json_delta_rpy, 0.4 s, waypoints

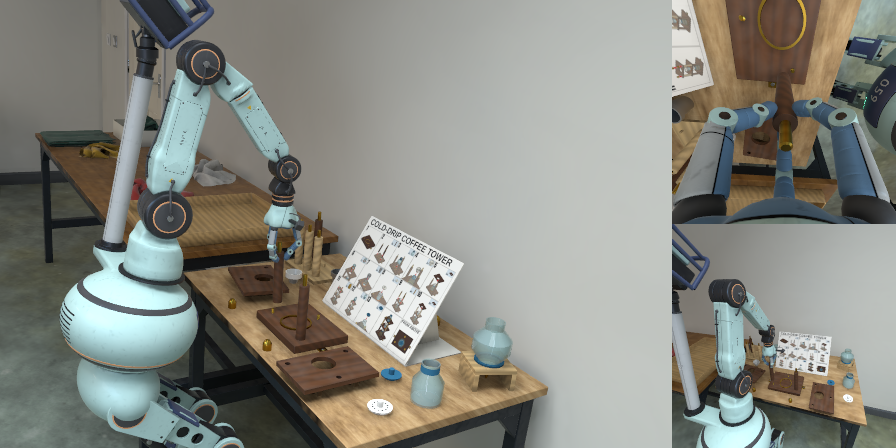R 277 -34 190, 1 0 -100, -90 43 -1, 20, tips 0 -17 145, 16 10 145, -15 9 145. Base. Camera -547 -1575 839, 52 80 -30, 85 -52 9

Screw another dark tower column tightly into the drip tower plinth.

{"arm": {"position": {"x": -11.4, "y": -8.3, "z": -2.4}, "rotation": {"roll": -0.1, "pitch": 0.0, "yaw": -0.1}, "grip": 0.17, "thumb": {"thumb_x": 0.0, "thumb_y": 29.8, "thumb_z": -19.7}, "index": {"index_x": -36.9, "index_y": -21.2, "index_z": -32.1}, "middle": {"middle_x": 36.0, "middle_y": -21.2, "middle_z": -31.9}}, "base": {"forward": -0.1, "left": -0.2, "turn_left": 0.0}}
